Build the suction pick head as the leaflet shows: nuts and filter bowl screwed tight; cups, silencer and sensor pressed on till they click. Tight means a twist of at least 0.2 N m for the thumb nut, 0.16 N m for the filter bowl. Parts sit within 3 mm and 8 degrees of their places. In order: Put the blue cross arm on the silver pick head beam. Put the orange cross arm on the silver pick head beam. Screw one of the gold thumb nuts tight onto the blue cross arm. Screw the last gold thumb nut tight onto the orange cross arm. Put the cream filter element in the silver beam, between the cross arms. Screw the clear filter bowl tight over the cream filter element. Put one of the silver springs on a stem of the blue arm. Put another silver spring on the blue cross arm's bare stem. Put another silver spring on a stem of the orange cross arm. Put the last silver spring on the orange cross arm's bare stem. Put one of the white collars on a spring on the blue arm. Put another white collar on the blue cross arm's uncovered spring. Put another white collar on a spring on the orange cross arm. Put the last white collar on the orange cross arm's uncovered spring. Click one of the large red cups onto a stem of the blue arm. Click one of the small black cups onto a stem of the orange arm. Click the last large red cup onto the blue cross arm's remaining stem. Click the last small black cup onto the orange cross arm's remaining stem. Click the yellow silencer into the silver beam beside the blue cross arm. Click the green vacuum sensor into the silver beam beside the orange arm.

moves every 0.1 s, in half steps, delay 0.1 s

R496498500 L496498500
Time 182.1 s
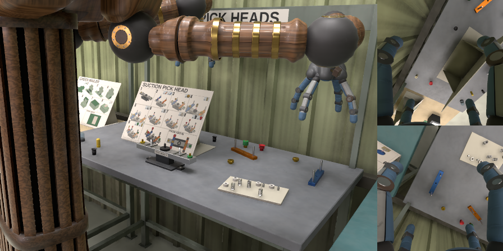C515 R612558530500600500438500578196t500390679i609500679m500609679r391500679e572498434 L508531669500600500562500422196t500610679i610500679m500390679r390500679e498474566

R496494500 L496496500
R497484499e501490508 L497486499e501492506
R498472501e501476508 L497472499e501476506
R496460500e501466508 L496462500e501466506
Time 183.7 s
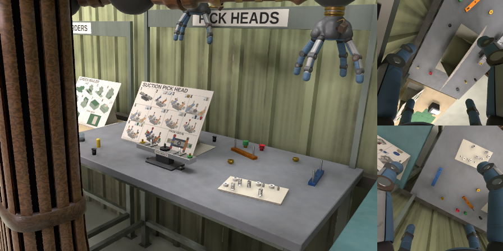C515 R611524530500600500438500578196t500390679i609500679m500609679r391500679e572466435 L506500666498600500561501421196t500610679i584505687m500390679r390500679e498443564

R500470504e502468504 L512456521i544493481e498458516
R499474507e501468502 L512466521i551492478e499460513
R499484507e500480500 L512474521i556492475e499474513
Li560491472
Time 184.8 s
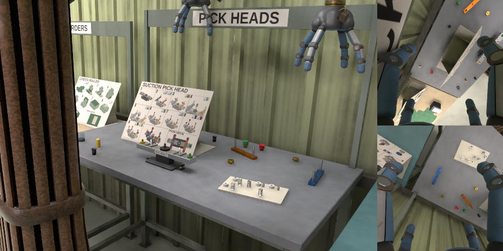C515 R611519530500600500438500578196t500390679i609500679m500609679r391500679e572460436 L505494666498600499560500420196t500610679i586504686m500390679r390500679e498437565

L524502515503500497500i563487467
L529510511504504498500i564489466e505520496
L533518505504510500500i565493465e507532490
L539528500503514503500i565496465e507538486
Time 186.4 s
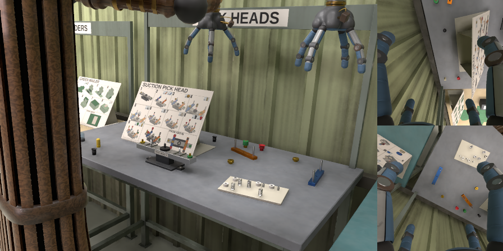C515 R612519530500600500438500578196t500390679i609500679m500609679r391500679e572460434 L524520645498598521487521403196t500610679i615499676m500390679r390500679e496482532

L519532459511542506500e471576465
L516530458511542506500e469572465
L514526459511540506500e467566466
L514522459511540506500e465564472
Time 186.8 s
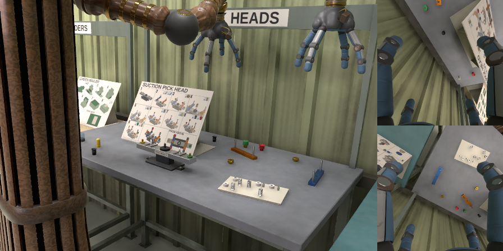C515 R612519530500600500438500578196t500390679i609500679m500609679r391500679e572460434 L529527636502595531456528415196t500610679i610500679m500390679r390500679e488498523

L513520459511538506500e464562474
L512520462511536506500e464558479
L511518465511536504500e466552482
L511514466511532504500e467546484
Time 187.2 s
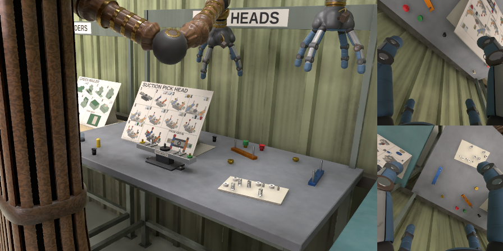C515 R612519530500600500438500578196t500390679i609500679m500609679r391500679e572460435 L533532627507592538432533434196t500610679i610500679m500390679r390500679e479512517

L509512470509528505500e471540489
L507510471509526505500e474534492
L505508476508524503500e477530493
L504506479506520504500e481524496
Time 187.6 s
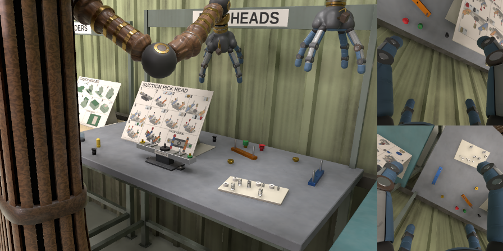C515 R612519530500600500438500578196t500390679i609500679m500609679r391500679e572460435 L536535621513589543418534454196t500610679i610500679m500390679r390500679e473520514

L502504484503514503500
L501504487503510501500
L499502492503506501500
hold
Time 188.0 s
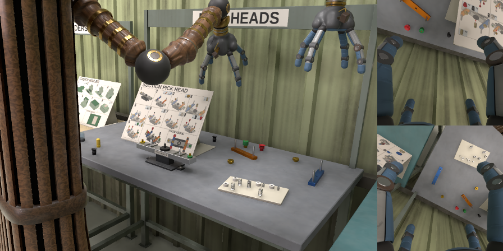C515 R612519530500600500438500578196t500390679i609500679m500609679r391500679e572460435 L537536617516588544413534464196t500610679i610500679m500390679r390500679e469524513

hold
hold
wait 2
L492498501
hold
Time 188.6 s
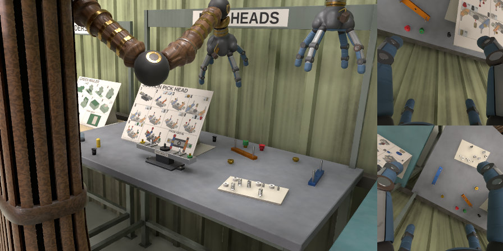C515 R612519530500600500438500578196t500390679i609500679m500609679r391500679e572460435 L537536617516588545413534464196t500610679i610500679m500390679r390500679e469524513

hold
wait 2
L499494503
L500490504501500497500e507500510
L501488508500500496500e505504515
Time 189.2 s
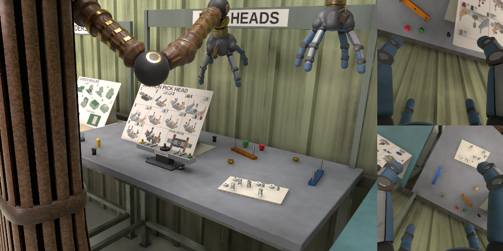C515 R612519530500600500438500578196t500390679i609500679m500609679r391500679e572460435 L537535617516588545413534464196t500610679i610500679m500390679r390500679e470524514

L503484512500500496500e506504519
L507478515501500493500e510504522
L507474516503500492500e509506525
L508468518502502490500e511506530
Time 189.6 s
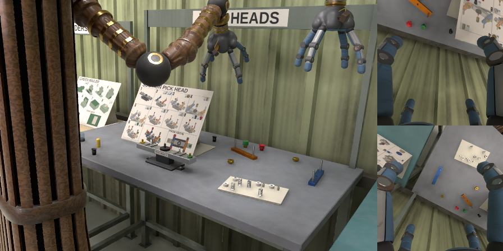C515 R612519530500600500438500578196t500390679i609500679m500609679r391500679e572460435 L539532620519587546415538464196t500610679i610500679m500390679r390500679e471525518

L511466519502502490500e511506535
L510466522504500489500e509510540
L512462523504502489500e510510542
L512460523503502488500e509510544
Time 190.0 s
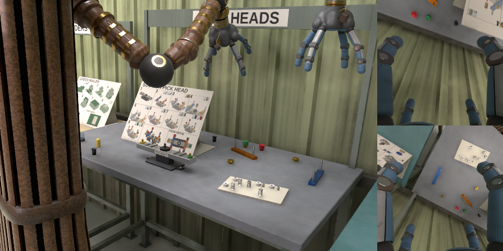C515 R612519530500600500438500578196t500390679i609500679m500609679r391500679e572460435 L542524625526584548417545466196t500610679i610500679m500390679r390500679e473527526

L512458521505504487500e508512547
L513458518506504489500e505514550
L513460518504506489500e505514555
L512462517504506489500e501516556
